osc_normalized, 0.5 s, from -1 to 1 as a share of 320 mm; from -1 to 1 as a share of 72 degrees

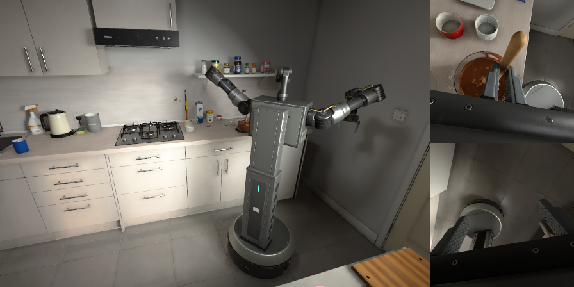R 562 -387 1079, 0 0 -100, 0 -100 0, 110. L 443 446 1157, 53 -42 -74, -62 -79 0, 11. Base. Camera -1307 -431 1618, 75 53 -40, 58 -81 1

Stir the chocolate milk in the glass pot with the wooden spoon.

[-0.001, -0.001, 0.000, 0.000, 0.000, 0.000, -1.00, 0.179, 0.126, -0.002, 0.000, 0.000, 0.000, 1.00, 0.000, 0.000, 0.001]
